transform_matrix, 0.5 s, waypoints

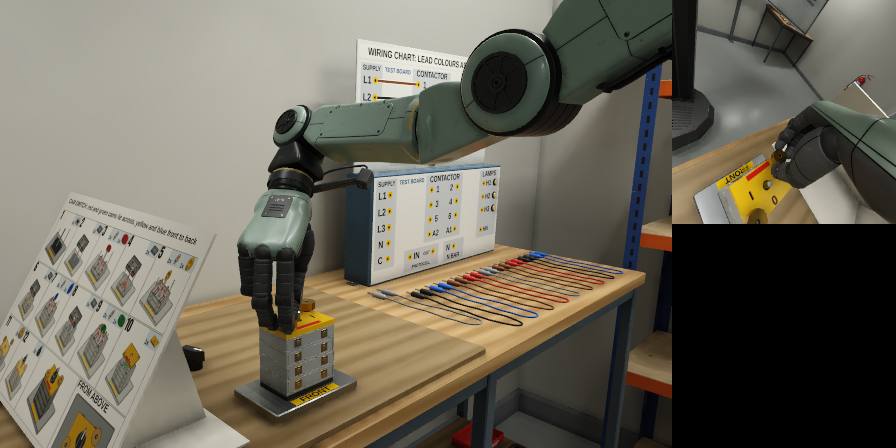R 598 319 145, 0 0 -100, -79 61 -1, 17, tips 20 36 149, 30 74 150, 8 71 149, -14 49 72. Base. Camera -62 516 399, 91 -37 -19, -37 -93 2
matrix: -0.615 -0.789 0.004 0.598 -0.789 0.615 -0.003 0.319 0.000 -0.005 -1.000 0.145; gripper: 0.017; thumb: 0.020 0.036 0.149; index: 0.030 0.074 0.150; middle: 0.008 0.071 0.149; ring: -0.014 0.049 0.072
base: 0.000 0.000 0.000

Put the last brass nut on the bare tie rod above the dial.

matrix: -0.675 -0.738 0.004 0.598 -0.738 0.675 -0.003 0.316 -0.001 -0.005 -1.000 0.143; gripper: 0.002; thumb: 0.019 0.040 0.148; index: 0.030 0.071 0.150; middle: 0.008 0.069 0.148; ring: -0.014 0.050 0.070
